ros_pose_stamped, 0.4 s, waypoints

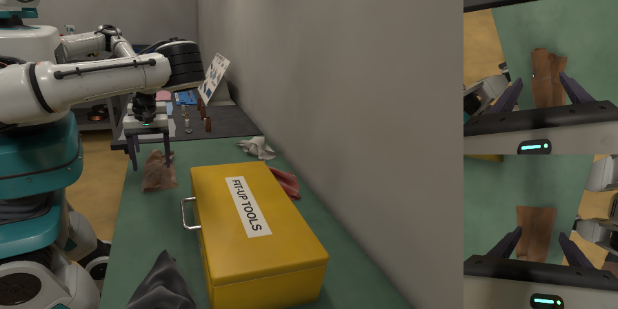R 322 35 65, 1 0 -100, -98 20 -1, 92. L 350 170 64, 1 0 -100, 98 -21 1, 92. Base. Camera 215 -765 511, 40 79 -46, 90 -43 3
right_pose: {position: {x: 0.3218, y: 0.0355, z: 0.0653}, orientation: {x: -0.632, y: 0.775, z: -0.001, w: 0.002}}
right_gripper: {position: 0.0924}
left_pose: {position: {x: 0.3498, y: 0.1696, z: 0.0642}, orientation: {x: 0.777, y: 0.630, z: 0.003, w: 0.003}}
left_gripper: {position: 0.0922}
base: {forward: 0.0000, left: 0.0000, turn_left: 0.000}

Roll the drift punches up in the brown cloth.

right_pose: {position: {x: 0.3161, y: 0.0357, z: 0.0640}, orientation: {x: -0.632, y: 0.775, z: -0.001, w: 0.001}}
left_pose: {position: {x: 0.3428, y: 0.1703, z: 0.0632}, orientation: {x: 0.777, y: 0.630, z: 0.002, w: 0.001}}
